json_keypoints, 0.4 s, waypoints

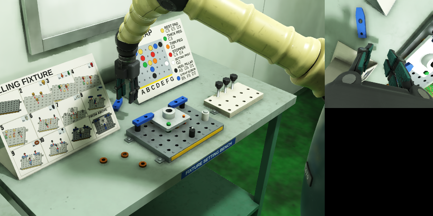R 724 -601 106, 2 -2 -100, -92 38 -3, 41. Camera 488 776 913, 6 -85 -53, -100 -9 3
{"arm": {"points": [721.7, -598.4, 226.4, 752.4, -612.4, 107.2, 695.8, -589.0, 105.7]}}

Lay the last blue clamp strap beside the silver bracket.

{"arm": {"points": [771.2, -667.6, 206.2, 801.7, -673.1, 86.3, 741.6, -661.9, 86.1]}}
